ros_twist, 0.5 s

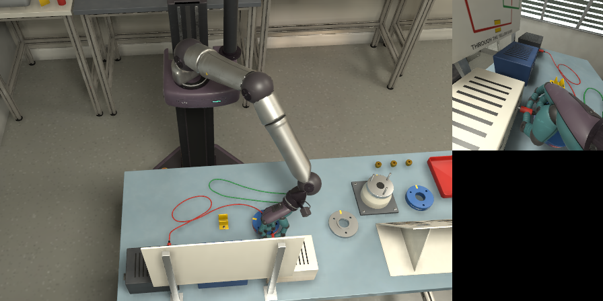R 643 247 35, 43 -1 -90, -4 -100 0, 1, tips 18 35 106, 19 57 107, 6 46 63, -11 43 56, -22 42 51. Base. Camera 1313 33 1471, -59 5 -81, 7 100 1

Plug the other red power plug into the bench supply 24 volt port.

twist: {linear: {x: 0.017, y: 0.000, z: 0.003}, angular: {x: 0.00, y: 0.00, z: 0.00}}
gripper: {position: 0.000}
thumb: {thumb_x: 0.000, thumb_y: 0.008, thumb_z: -0.006}
index: {index_x: 0.000, index_y: -0.006, index_z: -0.006}
middle: {middle_x: 0.000, middle_y: 0.000, middle_z: 0.000}
ring: {ring_x: 0.000, ring_y: 0.000, ring_z: 0.000}
little: {little_x: 0.000, little_y: 0.000, little_z: 0.000}
cmd_vel: {linear: {x: 0.000, y: 0.000}, angular: {z: 0.000}}
